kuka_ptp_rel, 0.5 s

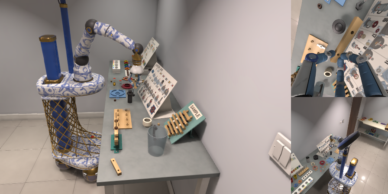R joints 61 34 38 90 -23 64 -18, 469 -282 171, -1 -1 -100, 100 2 -1, 11, tips 0 -21 146, 8 7 144, -6 7 143. Torso joints 573. Base. Camera 342 -1512 701, 14 88 -45, 99 -13 5

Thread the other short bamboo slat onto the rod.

PTP_REL {A1 -0.03, A2 -0.06, A3 0.01, A4 0.07, A5 0.00, A6 -0.03, A7 0.06}
GRIP(0.0)
SET_base({forward -11.0, left -94.4, turn_left 0.07})
